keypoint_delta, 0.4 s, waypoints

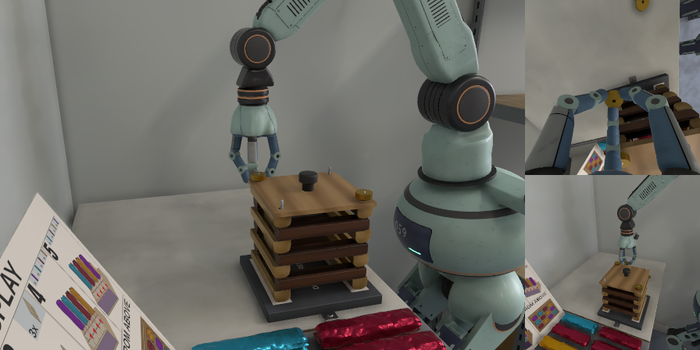R -17 288 878, 1 100 1, 84 0 -55, 21, tips 0 -17 146, 17 10 148, -16 11 148. Base. Camera 444, 0 31 95, 100 0 0

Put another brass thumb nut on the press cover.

R577442467509501480492501523t500508496i486493493m512494494
